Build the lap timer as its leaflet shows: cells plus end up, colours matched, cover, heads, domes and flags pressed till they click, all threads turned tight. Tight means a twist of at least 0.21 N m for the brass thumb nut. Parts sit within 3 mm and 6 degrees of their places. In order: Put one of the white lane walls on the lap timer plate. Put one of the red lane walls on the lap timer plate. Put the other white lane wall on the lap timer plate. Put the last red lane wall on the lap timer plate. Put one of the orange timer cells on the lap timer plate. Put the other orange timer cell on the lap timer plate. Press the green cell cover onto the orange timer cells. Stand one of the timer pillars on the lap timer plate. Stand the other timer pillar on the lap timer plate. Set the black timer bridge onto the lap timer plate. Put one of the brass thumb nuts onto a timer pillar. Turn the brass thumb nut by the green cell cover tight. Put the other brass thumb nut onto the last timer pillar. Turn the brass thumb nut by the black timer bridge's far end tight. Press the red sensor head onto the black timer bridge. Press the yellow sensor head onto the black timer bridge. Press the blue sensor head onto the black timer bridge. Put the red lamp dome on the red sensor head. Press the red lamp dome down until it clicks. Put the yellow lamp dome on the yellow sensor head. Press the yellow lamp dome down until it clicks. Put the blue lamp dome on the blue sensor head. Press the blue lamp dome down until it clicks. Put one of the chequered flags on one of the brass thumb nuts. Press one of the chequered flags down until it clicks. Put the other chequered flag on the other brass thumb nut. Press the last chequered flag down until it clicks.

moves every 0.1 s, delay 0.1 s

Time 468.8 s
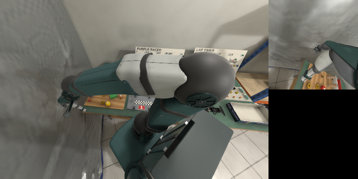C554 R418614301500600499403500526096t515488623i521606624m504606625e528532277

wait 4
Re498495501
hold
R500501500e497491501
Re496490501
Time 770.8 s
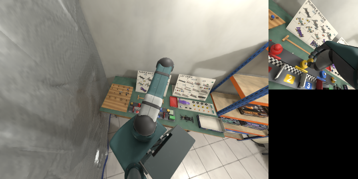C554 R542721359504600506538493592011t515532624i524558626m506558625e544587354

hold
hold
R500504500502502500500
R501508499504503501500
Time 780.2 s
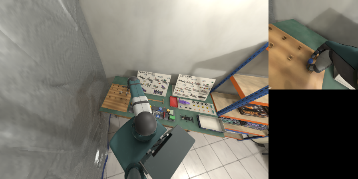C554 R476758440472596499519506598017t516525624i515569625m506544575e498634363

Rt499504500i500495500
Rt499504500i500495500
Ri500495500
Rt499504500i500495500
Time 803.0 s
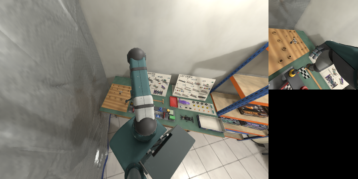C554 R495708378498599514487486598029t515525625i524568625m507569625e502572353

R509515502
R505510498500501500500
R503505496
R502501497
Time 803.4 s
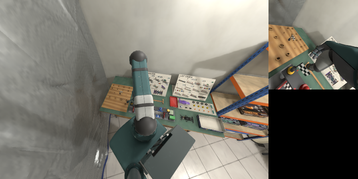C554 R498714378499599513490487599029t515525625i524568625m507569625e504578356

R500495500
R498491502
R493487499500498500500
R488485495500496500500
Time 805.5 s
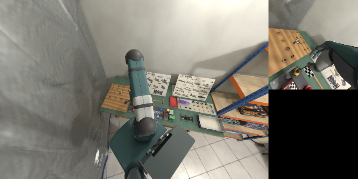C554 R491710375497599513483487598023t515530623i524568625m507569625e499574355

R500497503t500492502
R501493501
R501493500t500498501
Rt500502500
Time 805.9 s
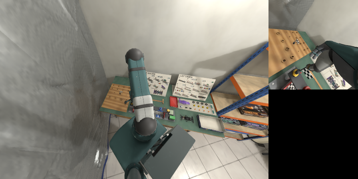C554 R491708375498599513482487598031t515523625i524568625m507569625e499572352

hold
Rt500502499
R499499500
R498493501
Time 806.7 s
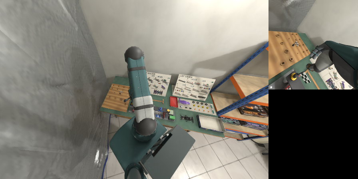C554 R488706379497599513480486597028t515525624i524568625m507569625e497569351

R460525543501492499500
R459526543501493500500
R459526543500494500500
R458526544500494500500
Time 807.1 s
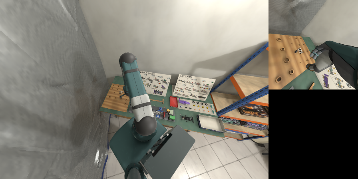C554 R472717398497599513469486594029t515525624i524568625m507569625e489581355

R458527544501495500500
R464530538501496500500
R471531530501496500500
R483527518
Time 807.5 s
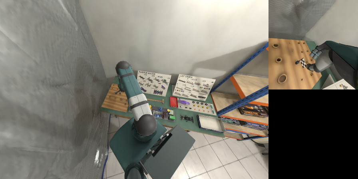C554 R455729416497599512462487591029t515525624i524568625m507569625e482597358

R493520507
R498510501
R500503499
hold
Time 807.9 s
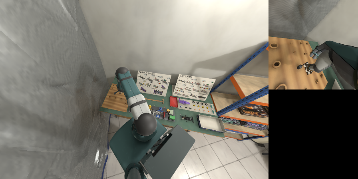C554 R450738421496599513460487591029t515525624i524568625m507569625e480608359

hold
hold
R500507500
R499514500
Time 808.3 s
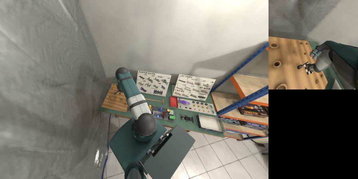C554 R450738421496599513460486591029t515525624i524568625m507569625e480608359

R499520500
R499525500
R500529500
R500529500
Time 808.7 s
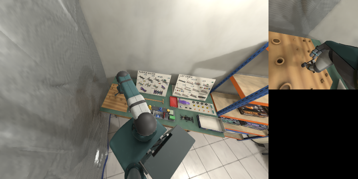C554 R449748421496599513460486591029t515525624i524568625m507569625e479616359

R500522500
R500515500
R501508500
hold
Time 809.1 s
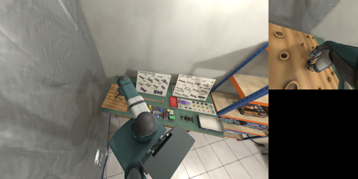C554 R449757421496599513460486591029t515525624i524568625m507569625e479627359

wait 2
Rt500504500i500495500m500495500
hold
Rt500504500i500495500m500495500
Rt500504500i500495500m500495500
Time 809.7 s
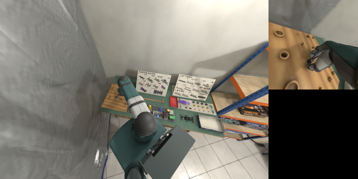C554 R450757421496599513460486591022t515528624i524565625m507565625e480628359

Rt500504500i500495500m500495500
Rt500504500i499495500m500494500
Rt500504500i499495500m500494500
Rt500499500i500494500m499494500
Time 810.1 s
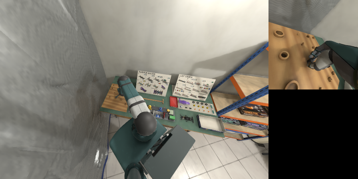C554 R450757421496599513460486591011t515532624i524559626m507558626e480628359

Rt500503499i500498499m499498499
Rt501509497i499498498m499498497
Rt501515496i498496498m500497497
Ri499495498m500496498
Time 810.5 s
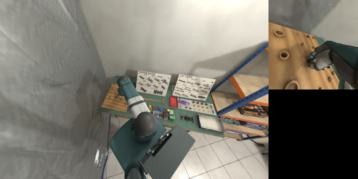C554 R450757421496599513460486591009t515532624i524557625m506556625e480628359

Ri499494498m500495498
Ri499493498
hold
hold
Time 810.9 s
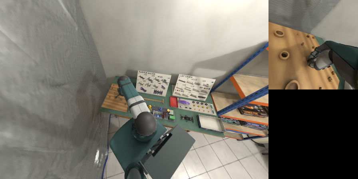C554 R450757421496599513460486591008t515534624i524557625m506557625e480628359

R500493500
R500485500
R505475497
R513469493500502500500
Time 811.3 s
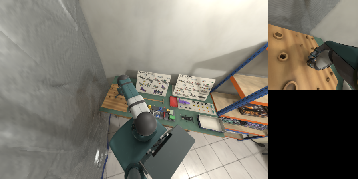C554 R450754421496599514460486591007t515534624i524557626m506557625e479624359

R530474485500504500500
R546483477500507500500
R554487473499509500500
R555488473499509500500
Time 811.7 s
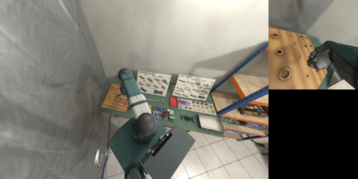C554 R462743414497599514466485593007t515534624i524557626m506557625e484610361

R556488473500510500500
R556488472500511499500
R556488473499511499500
R557489473499512499500
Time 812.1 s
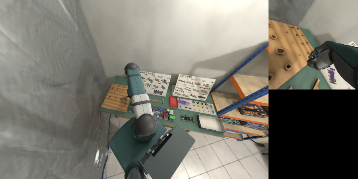C554 R486737402499599515480485597007t515534624i524557626m506557625e497601363

R557489473500513500500
R557488473500514500500
R557488472499515500500
R557488472500515500500
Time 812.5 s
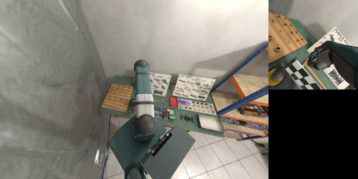C554 R509732390501599514499486599007t515534624i524557626m506557625e513596363

R557488472500516499500
R558488472499517499500
R558488472499518500500
R557488472500518500500
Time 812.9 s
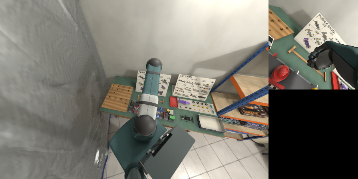C554 R533726378505599513523486596007t515534624i524557626m506557625e532591360

R557488472500518499500
R558488471500518499500
R558487471499518499500
R558488471499518500500
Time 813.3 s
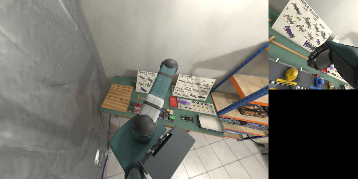C554 R557721366508599512548486587007t515534624i524557626m506557625e552586350

R558488471500518500500
R557489471500517499500
R552496473500515499500
R544504477500512500500
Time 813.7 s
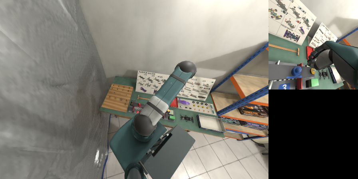C554 R581715355511599509569486571007t515534624i524557626m506557625e567580335

R527511486499507500500i498493497m500496498
R511514493
R504510497500501499500
hold
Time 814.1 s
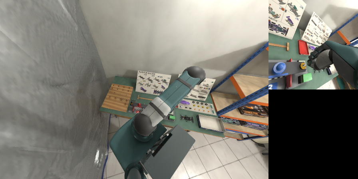C554 R593719348511599507577487563007t515534624i524557625m507557625e574583329

hold
hold
hold
hold
hold
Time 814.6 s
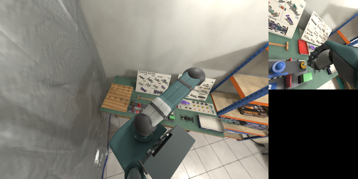C554 R593720348512599507577486563007t515534624i524557625m507557625e575584329

R500503500499500501500
R499507500499501503500
R499510500499501503500
R499510500498501503500
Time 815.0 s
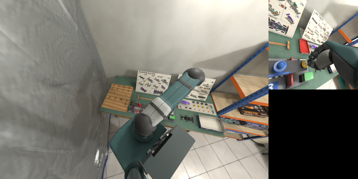C554 R593722348509599506578489562007t515534624i524557625m507557625e575585329

R500508500
R500507500
R500506500500500500500
R500505500
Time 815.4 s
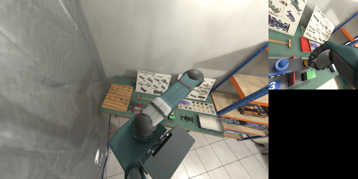C554 R593726348507600505578491562007t515534624i524557625m507557625e576588330

hold
hold
R499500500
hold
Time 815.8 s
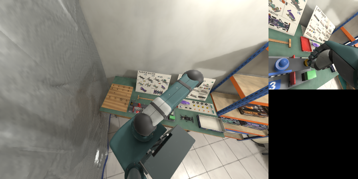C554 R593727348507600505578491562007t515534624i524557625m507557625e576589330

hold
Rt501509497i499494498m500497499
Rt500503499i500498499m500499499
Rt500499500i500501500m500501500
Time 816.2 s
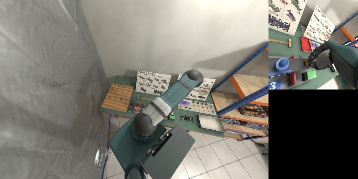C554 R593727348507600505578491562008t515534624i524557625m507557625e576589330

Rt500497500i500503500m500503500
Rt500495500i500505500m500505500
Rt501491500i500510500m500511500
Rt501494500m500509500
